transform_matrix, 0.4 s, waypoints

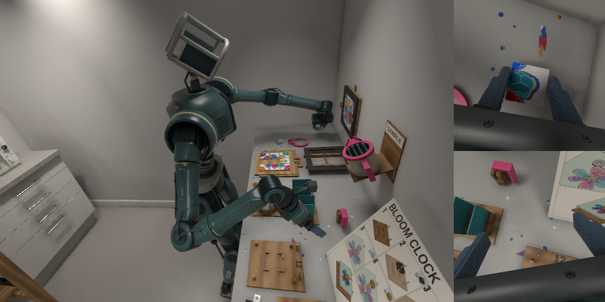R 432 -342 162, 53 24 -82, 42 -91 0, 110. L 586 469 70, -4 57 -82, 100 7 0, 49. Base. Camera 353 -852 751, -24 82 -52, 97 18 -16
right matrix: 0.741 0.418 0.526 0.432 0.340 -0.909 0.242 -0.342 0.579 0.000 -0.815 0.162; gripper: 0.110
left matrix: -0.059 0.997 -0.041 0.586 0.820 0.072 0.568 0.469 0.570 0.000 -0.822 0.070; gripper: 0.049
base: 0.000 0.000 0.000

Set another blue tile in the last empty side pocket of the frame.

right matrix: 0.741 0.417 0.526 0.432 0.340 -0.909 0.242 -0.342 0.579 0.000 -0.815 0.162
left matrix: -0.059 0.997 -0.043 0.586 0.819 0.073 0.569 0.469 0.570 -0.002 -0.821 0.079; gripper: 0.047
